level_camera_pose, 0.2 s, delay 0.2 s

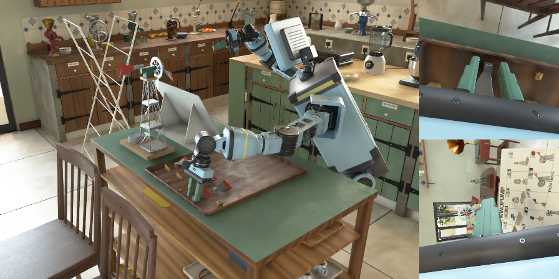R 27 397 2131, -90 30 -31, 15 89 44, 0. L -63 783 1291, -21 96 -15, -60 -1 80, 31. Base. Camera 1692, 0 40 92, 100 1 0
R507599783410530469515589544000 L484696573479596485440499580031 B500500500

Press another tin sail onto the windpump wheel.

L484696573479596485440499580000
